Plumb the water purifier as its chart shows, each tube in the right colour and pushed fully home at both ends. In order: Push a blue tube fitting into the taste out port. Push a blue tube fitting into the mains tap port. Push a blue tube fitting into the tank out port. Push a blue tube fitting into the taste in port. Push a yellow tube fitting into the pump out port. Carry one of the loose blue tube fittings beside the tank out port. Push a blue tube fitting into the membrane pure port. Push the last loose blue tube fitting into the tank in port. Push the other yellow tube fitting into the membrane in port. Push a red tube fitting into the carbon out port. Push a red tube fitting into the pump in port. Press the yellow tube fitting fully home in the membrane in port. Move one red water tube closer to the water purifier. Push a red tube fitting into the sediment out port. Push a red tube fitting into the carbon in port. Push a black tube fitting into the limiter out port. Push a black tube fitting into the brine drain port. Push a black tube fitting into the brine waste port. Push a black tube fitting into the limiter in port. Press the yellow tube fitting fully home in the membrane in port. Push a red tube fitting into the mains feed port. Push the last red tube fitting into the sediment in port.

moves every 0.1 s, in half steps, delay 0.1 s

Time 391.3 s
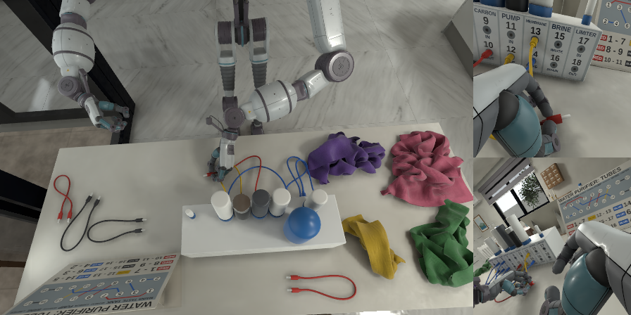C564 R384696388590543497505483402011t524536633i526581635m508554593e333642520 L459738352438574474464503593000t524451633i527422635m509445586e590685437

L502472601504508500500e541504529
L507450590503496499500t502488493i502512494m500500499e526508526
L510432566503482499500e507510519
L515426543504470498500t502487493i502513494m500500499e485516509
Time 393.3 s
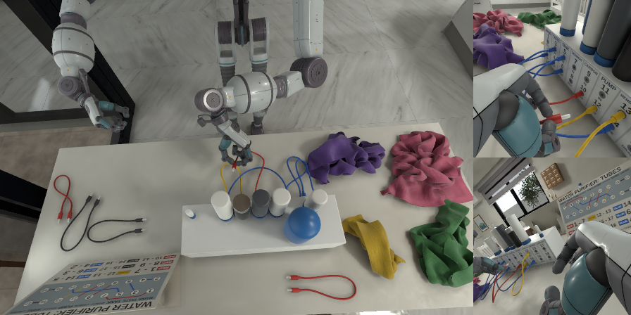C564 R384696388590543497505483402011t524536633i526581635m508554593e333642520 L486712342483583447402488513000t524450633i526422636m509445580e560691434

L524520444508476522500
L520528446505480518500
L514532456502488511500
L505530470
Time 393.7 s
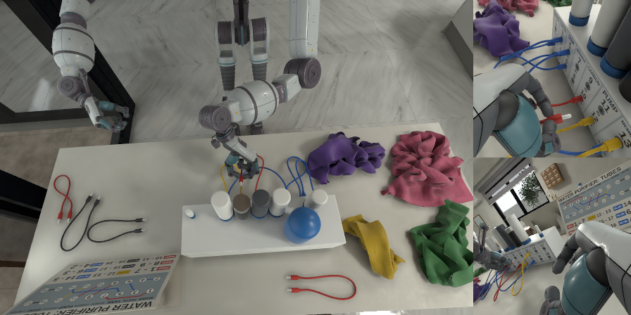C564 R384696388590543497505483402011t524536633i526581635m508554593e333642520 L491717330479583449404473495000t525450633i528422636m509444579e554691433

L501520487
hold
hold
hold
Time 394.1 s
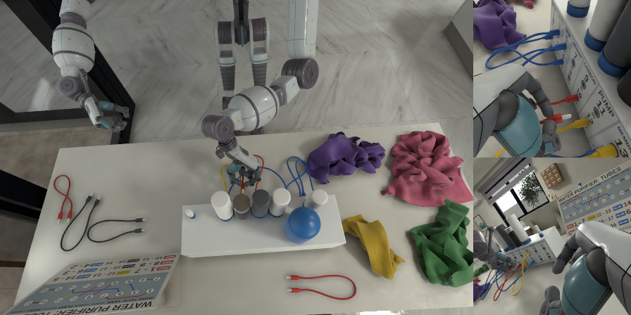C564 R384696388590543497505483402011t524536633i526581635m508554593e333642520 L491721328479583449404472495000t525450633i528422636m509444579e554691433

L496498481504496500500
L491494463506494502500e473472468
L490492456506496502500
L495498459504498500500
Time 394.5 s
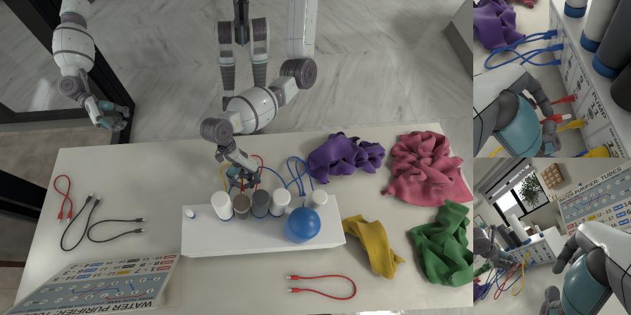C564 R384695388590543497505483402011t524536633i526581635m508554593e333642520 L490720324480584450404472492000t525450633i528422636m509444579e551688430

L500500471
L500496481
L502498489504500500500
L500496493509500501500
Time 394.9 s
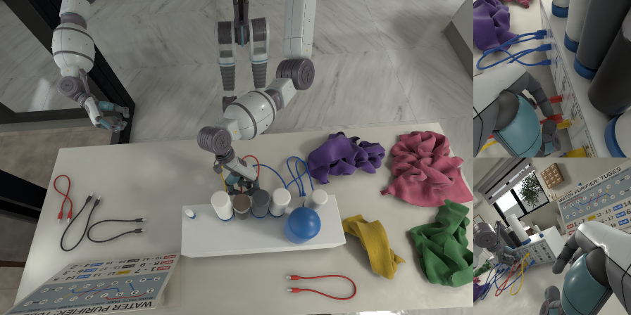C564 R384696388590543497505483402011t524536633i526581635m508554593e333642520 L490720317480585452404472490000t525450633i528422636m509444579e547684426

L500496493512500500500e494478480
L500496493512500500500
L500496496507500500500
L498496499504500500500
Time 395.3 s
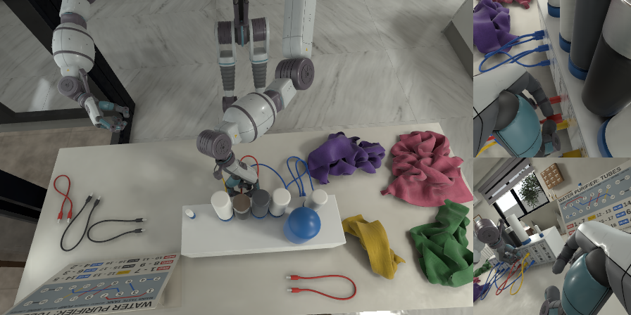C564 R384696388590543497505483402011t524536633i526581635m508554593e333642520 L490719316480589458405473488000t524450633i528422636m509444579e546680423

hold
hold
hold
L499500497487496499500e511506505
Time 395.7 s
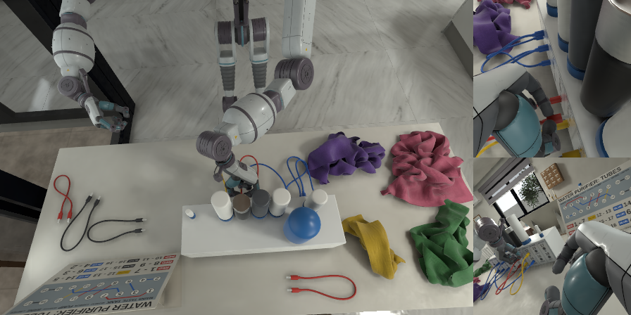C564 R384696388590543497505483402011t524536633i526581635m508554593e333642520 L490719316480589460405473487000t524450633i528422636m509444579e545679422

L500502496474492495500
L501502491473492494500
L501498487478492498500
L501498484487490499500e496494495
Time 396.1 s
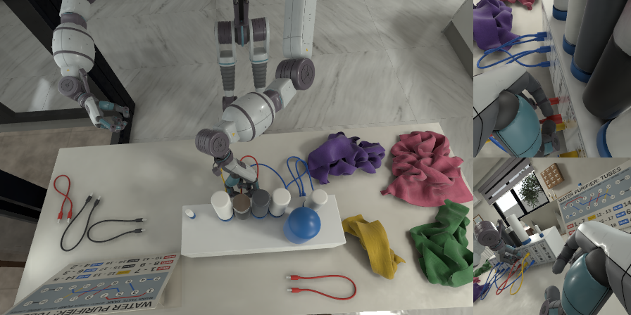C564 R384696388590543497505483402011t524536633i526581635m508554593e333642520 L490719315484584448405473487000t523450633i528422636m509444579e546682424

L503500485496488500500e493482486
L504498483498488499500e490474479
L503498481500488500500e488474478
L504500479500490500500e492476478
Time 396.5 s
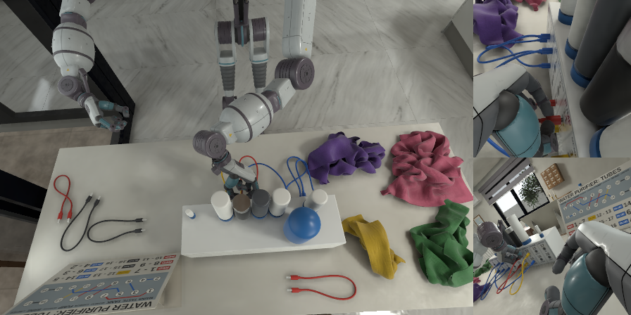C564 R384695388590543497505483402011t524536633i526581635m508554593e333642520 L490718313489581442406473480000t521450632i528422636m509444579e545678421

L506504480e497480482
L507504481
L508506488
L506504490
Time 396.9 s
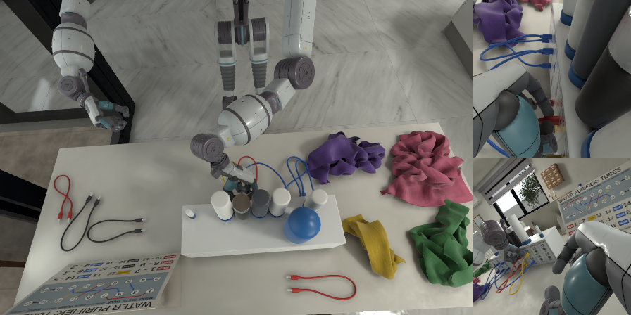C564 R384696388590543497505483402011t524536633i526581635m508554593e333642520 L490719311491580441407473477000t520450632i528422636m509444579e545676420

L506502490
hold
hold
hold
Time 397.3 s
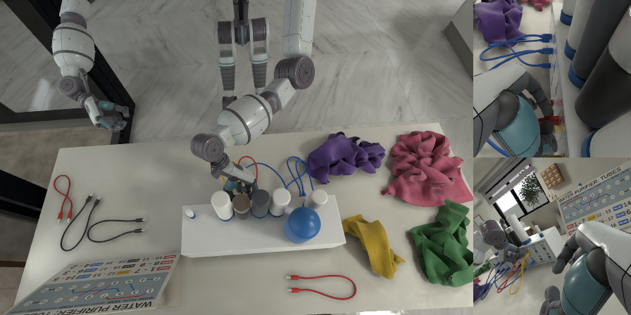C564 R384696388590543497505483402011t524536633i526581635m508554593e333642520 L490719311491581441407473477000t521450632i528422636m509444579e544676420

L503500495t505485492i502517491m500500499
L500500500t502495498i500506498m500500499
Lt500501500i500499500m500500501
L500500500m500500501
L502492504499506497500t500501500
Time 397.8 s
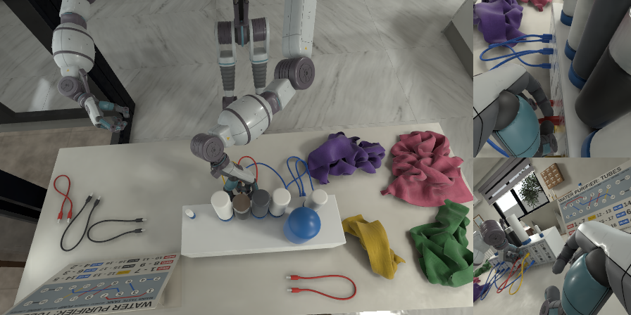C564 R384696388590543497505483402011t524536633i526581635m508554593e333642520 L491718311491580441407473477000t520450632i528422636m509444579e545676420

L504482512497512493500t500501500i500498500
L502470530496518488500t500504500i499497500
L499462547495522485500t502511501i499495500m500501505e550510508
L491456566494524484500t503511501i499497499m500502509e553512510
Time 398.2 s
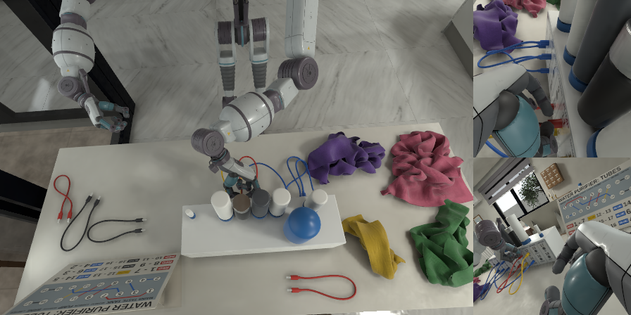C564 R384696388590543497505483402011t524536633i526581635m508554593e333642520 L491715314490580441404477485000t520452632i528419636m509444580e549678421

L487458575494522484500t503508501i499500499m500502509e547512511
L483474567495512485500t501504500i499502499m500500507e521512511
L478490553498502489500t501502500m500500504e489520517
L474500545501498491500i500502500m500500503e443558556
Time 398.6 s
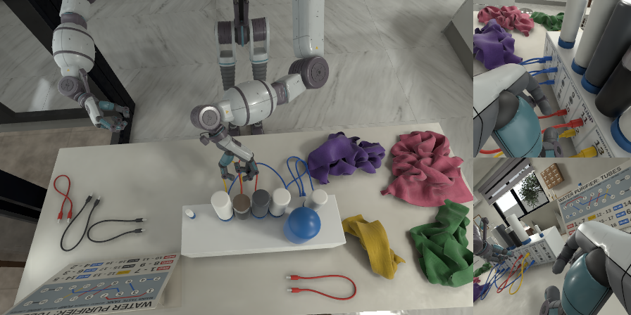C564 R384696388590543497505483402011t524536633i526581635m508554593e333642520 L488707329491578438401488500011t523463633i526418635m509446590e558680423

L472504532501496491500i500501500e416570572
L464510496500494488500e419518522
L458512461499492487500e440462464
L467514448499494490500e462446447
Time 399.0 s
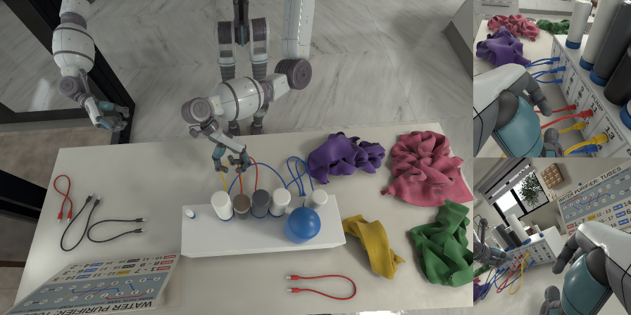C564 R384695388590543497505483402011t524536633i526581635m508554593e333642520 L481707333499579439400496497011t524464633i526419635m509446593e542686429

L479522455500496496500e478456457
L491526459e488462466
L496526462500500500500e493464470
L501532465e496468473
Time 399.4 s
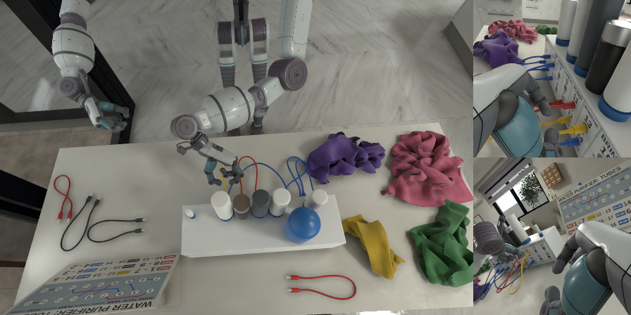C564 R384696388590543497505483402011t524536633i526581635m508554593e333642520 L478712323504579438400500494011t524464633i526419635m509446593e538677420

L501536465e496472476
L502530468e498470477
L501524477e497474482
Le499486490
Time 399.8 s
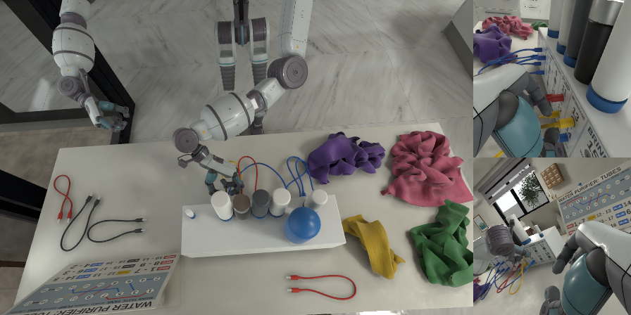C564 R384696388590543497505483402011t524536633i526581635m508554593e333642520 L478719316504579438400500494011t524464633i526419635m509446593e537672417

L501502498
hold
Lm499499501
hold
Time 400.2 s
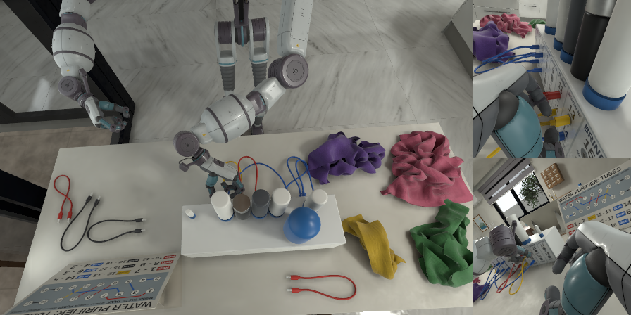C564 R384696388590543497505483402011t524536633i526581635m508554593e333642520 L478720315503579439400500494011t524464633i526419635m509446593e537670416

R500500500 L500500500500498500500
L498500499500494500500e490492494
L498500499500490500500e485484490
L498500499500490500500e482482491
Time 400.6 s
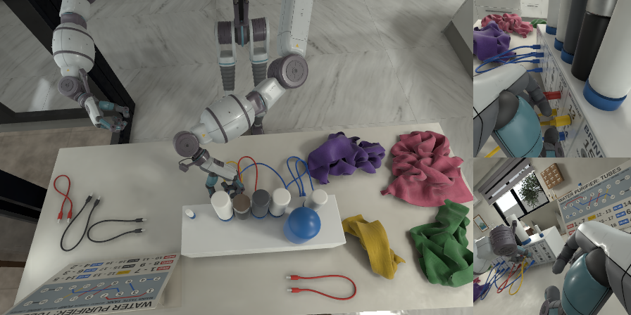C564 R384696388590543497505483402011t524536633i526581635m508554593e333642520 L478720315504579439400500492011t524464633i526419635m508445593e536670415

L498500499500492500500e483484494
Le489490495
L500502500501498498500m501500500
L500500500
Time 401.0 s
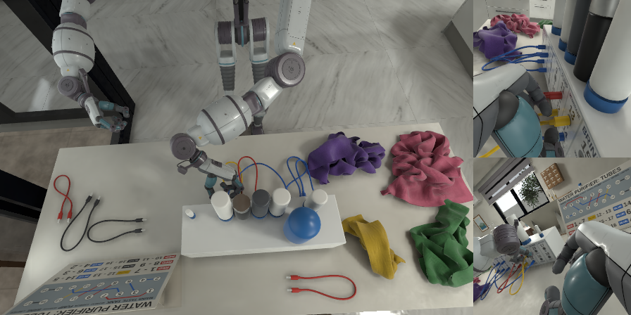C564 R384696388590543497505483402011t524536633i526581635m508554593e333642520 L478720315508579439401500486012t524464633i526419635m508445593e533666414

hold
Lm500501499
hold
Lt500498500i500502500
Lt500496500i500505500
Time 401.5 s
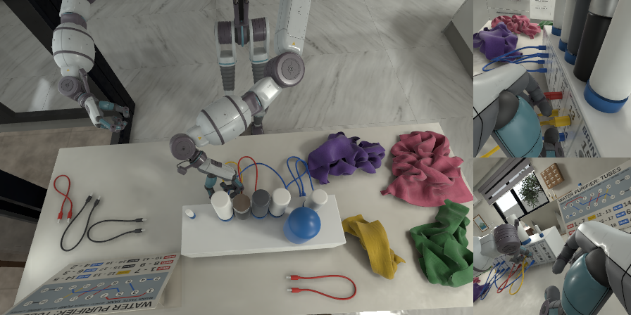C564 R384696388590543497505483402011t524536633i526581635m508554593e333642520 L478720315509579439401500486011t524464633i526420635m509446593e533666414

hold
Li501505500
Lt500498500i501505500
Lt500498500i501505500
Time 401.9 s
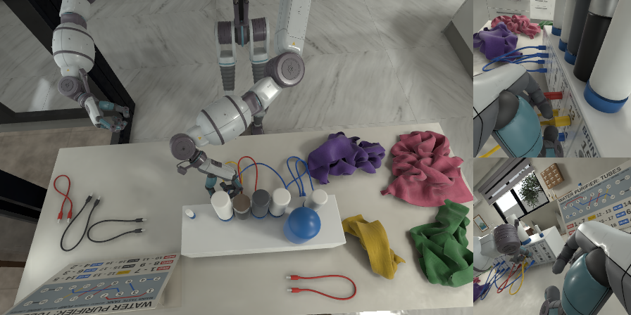C564 R384696388590543497505483402011t524536633i526581635m508554593e333642520 L478720315509579439401500486004t524460633i527426635m509446592e533666414

Lt500497500i500505500
Lt500496500i500505500
Lt500496500i499500500
Lt500496500i500499499
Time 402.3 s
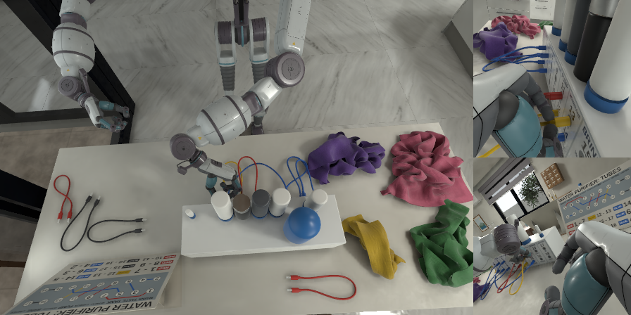C564 R384696388590543497505483402011t524536633i526581635m508554593e333642520 L478720315509579439401500486000t524456633i527430636m509446592e533666414

Lt500495498i501506497
Lt502488493i503515492m500500497
Lt503481488i505522487m500501496
Lt503479487i505523486m500500496
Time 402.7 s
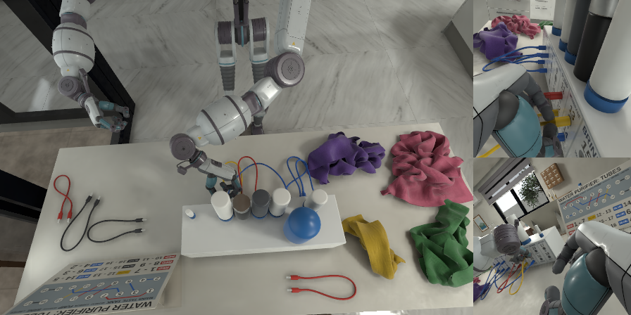C564 R384696388590543497505483402011t524536633i526581635m508554593e333642520 L478720315509579439401500486000t524456634i527430636m509446590e533666414

Lt503478487m500500496
Lm500500496
Lt503477486i505523485m500500496
Lm500500496
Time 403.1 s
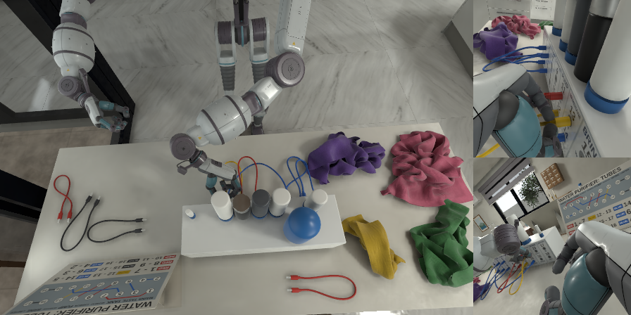C564 R384696388590543497505483402011t524536633i526581635m508554593e333642520 L478720315509579439401500486000t524456634i527430636m509446585e533666414

hold
Lm500500496
hold
hold
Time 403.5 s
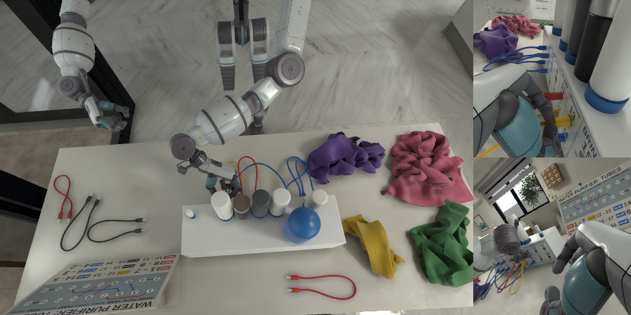C564 R384696388590543497505483402011t524536633i526581635m508554593e333642520 L478720315509579439401500486000t524456634i527430637m509446581e533666414

L499502494500492500500m500498499e484490495
L498502492500486500500e468480491
L498502489500482500500
L498502484500482500500e455470492
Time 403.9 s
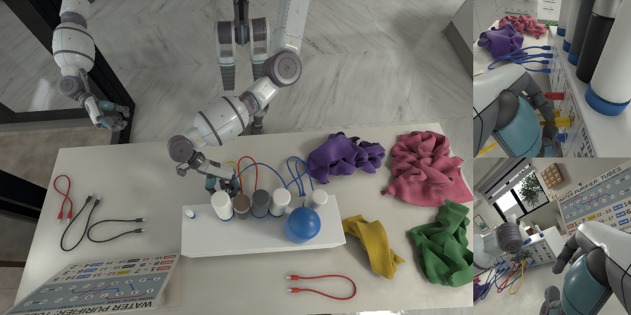C564 R384696388590543497505483402011t524536633i526581635m508554593e333642521 L478720315513579440402500479000t523455634i527430637m509444579e530665413

L498502484500484500500e456466491
L501502484500486500500e458468492
L503502485502490501500e470478495
hold
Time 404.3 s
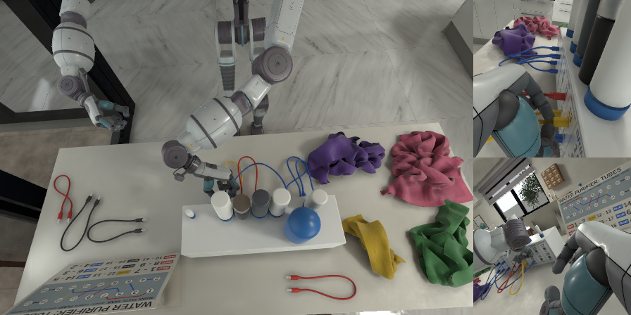C564 R384695388590543497505483402011t524536633i526581635m508554593e333642521 L478720314519578441405500468000t521454632i527429637m509444579e521659412

hold
hold
L502502494t506482490i505522485
L498500499t505492495i503510492m500501506e502492497
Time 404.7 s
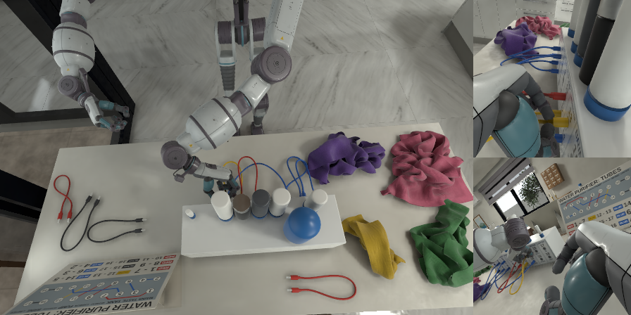C564 R384695388590543497505483402011t524536633i526581635m508554593e333642521 L478720314520579441405500468000t521454632i527429637m509444579e521659411

L500502500t504505500i500495497m500502510e500492496
L500500500500500500500t503510502i499490498m500500508e502496497
L502492501500506500500t503511503i498489500m500499508e522498492
L503484509500514500500t500507501i498493501m500500506e548502488
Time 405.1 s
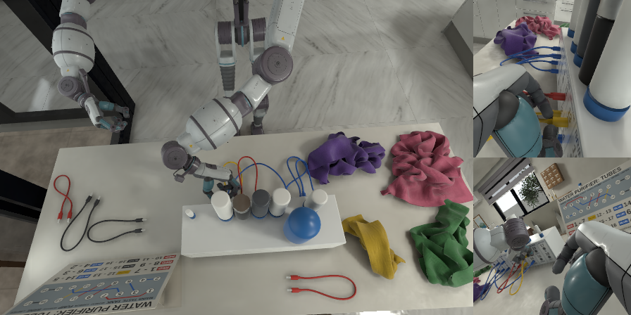C564 R384696388590543497505483402011t524536633i526581635m508554593e333642520 L478719313519579441405499468007t524461633i527422635m509445588e521658411

L506472520500522500500t500502499i499498500e577508488
L506462532500528500500i500501500m500500501e593510488
L509452537500534500500t500499500e603510492
L514440533500536500500e606504494
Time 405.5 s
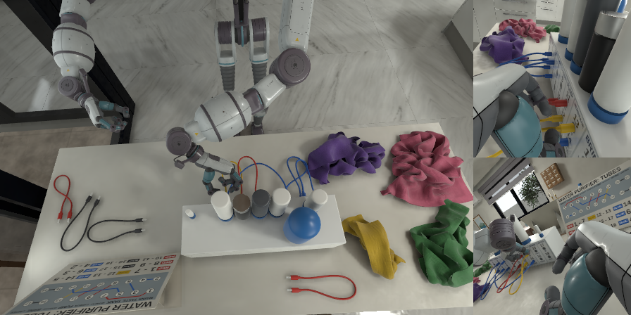C564 R384696388590543497505483402011t524536633i526581635m508554593e333642521 L478712320507578438401500489012t524465633i526419635m509446593e542660408

L524426525500536500500
L532420516502536501500
L543414504502536501500e607460488
L548412495500532500500e605450489
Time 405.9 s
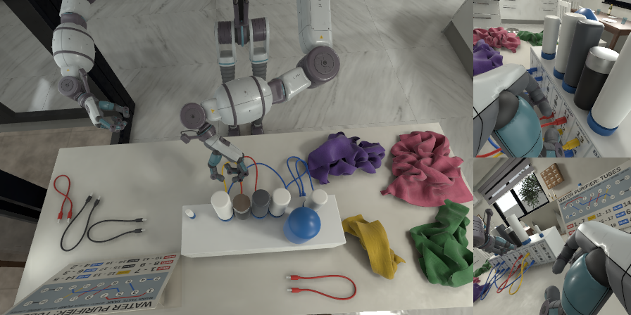C564 R384696388590543497505483402011t524536633i526581635m508554593e333642521 L483695324490579439401500515012t524464634i526419635m509445593e564655406

L553410489500530500500e600448493
L554414487503528499500e594450498
L555412485503528499500e592448502
L552412486500528500500e590446508
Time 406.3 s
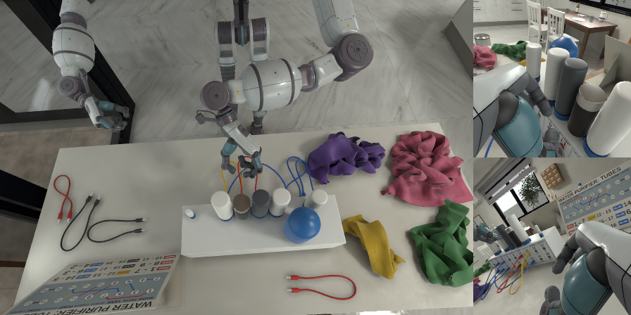C564 R384696388590543497505483402011t524536633i526581635m508554593e333642521 L494677321478579443407500536012t524464634i526419635m509445593e584644406

L554414487500528500500e587448513
L555412485500528500500e586448517
L562420485502530501500e589450524
L568428482502530501500e593454533
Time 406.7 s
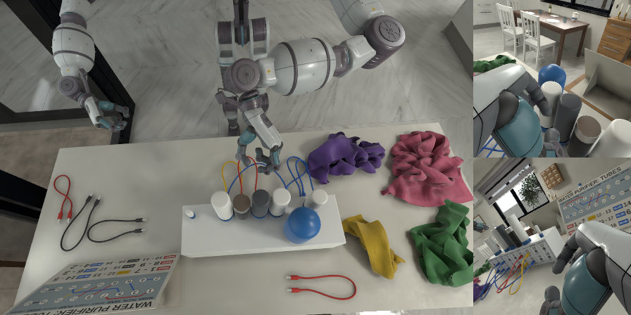C564 R384696388590543497505483402011t524536633i526581635m508554593e333642521 L504661319469580448415501552012t524464634i526419635m509445593e598636408

L580438480500532500500e596460543
L586452477500532500500e595466552
L594470475502530501500e591474558
L598478473499530502500e586476562
